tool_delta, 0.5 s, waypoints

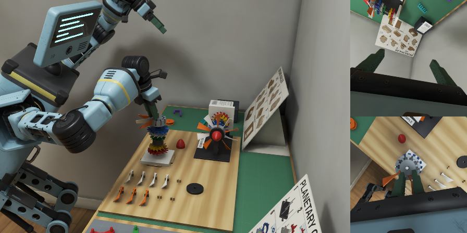R -72 504 1192, 27 94 22, 66 -1 -76, 17. L -51 236 1483, 70 71 8, -11 0 99, 110. Base. Camera 1503, 1 39 92, 100 -2 0

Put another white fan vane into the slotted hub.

R495531477507500482519 B500500500
